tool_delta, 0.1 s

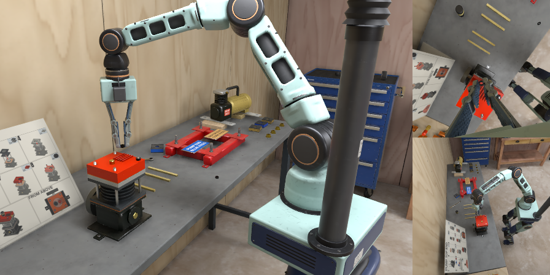R -240 366 981, 0 100 0, 96 0 28, 12. Base. Camera 605, 1 34 94, 100 -2 0

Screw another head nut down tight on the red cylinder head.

R495483501500500490489 B500500500
